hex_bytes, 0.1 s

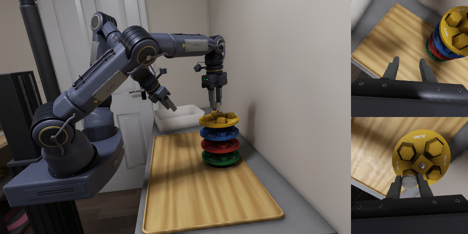R 142 205 810, 0 100 0, 70 0 72, 34. L -46 228 919, 48 82 32, 55 0 -84, 44. Base. Camera 1289, -3 29 96, 99 10 0

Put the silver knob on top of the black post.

84A861800805802720C6F80080080080080080098B800800800
